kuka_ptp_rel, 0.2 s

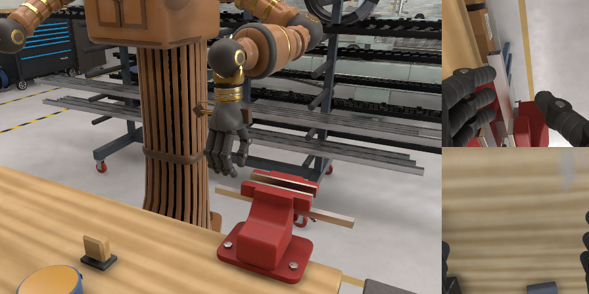R joints 53 0 61 0 -114 -90, 699 -237 234, 0 0 -100, 0 100 0, 126, tips 0 -75 145, 23 74 147, 0 74 147, -23 74 147. L joints -9 62 108 54 -89 3, 421 510 128, 4 10 -99, -98 22 -2, 38, tips 0 28 145, 23 -27 147, 0 -27 147, -23 -27 147. Torso joints 915. Camera 1101 818 495, -82 -41 -40, -45 89 0

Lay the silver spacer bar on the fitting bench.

R: PTP_REL {A1 -0.05, A2 0.01, A3 0.13, A4 0.01, A5 -0.07, A6 0.00}
L: PTP_REL {A1 2.08, A2 -1.16, A3 -4.41, A4 3.14, A5 2.70, A6 4.64}
L: GRIP(38.0)
